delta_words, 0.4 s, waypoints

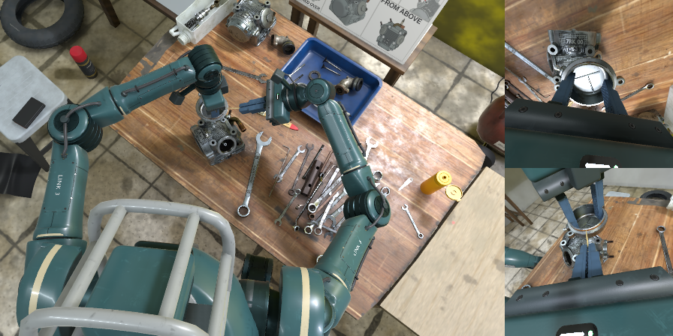R -6 931 474, -88 48 3, 3 -1 100, 1. L -93 937 481, -1 100 1, -34 -1 94, 46. Base. Camera 1098, 1 95 31, 100 -2 0

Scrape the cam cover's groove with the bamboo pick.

R down 1 away 1 cw 1 close 1 L right 2 near 4 tipnear 1 cw 53 open 3 B500500500
